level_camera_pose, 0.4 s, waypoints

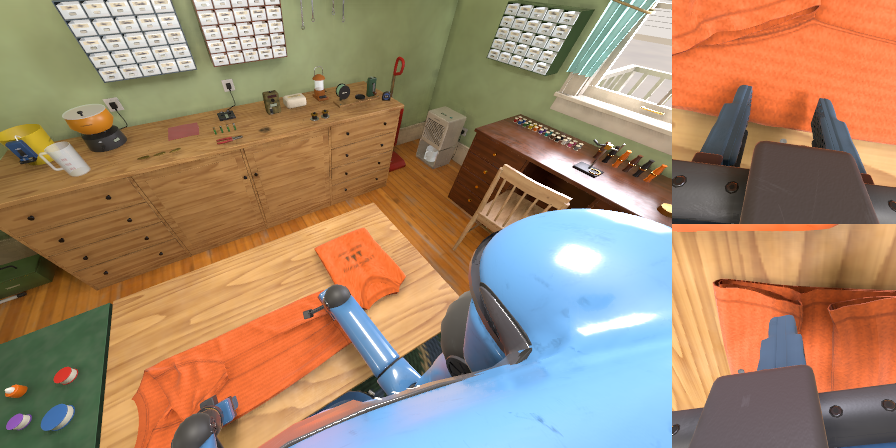R -29 874 370, -14 95 28, 58 31 -75, 0. L -325 872 71, -15 95 28, 88 0 48, 53. Base. Head -29 49. Camera 936, 0 75 67, 100 0 0
R493718343486595528558531425000 L419718268485595528588500548053 B500500500 E500500

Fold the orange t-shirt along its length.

R486718341487595528557530423000 B491472506
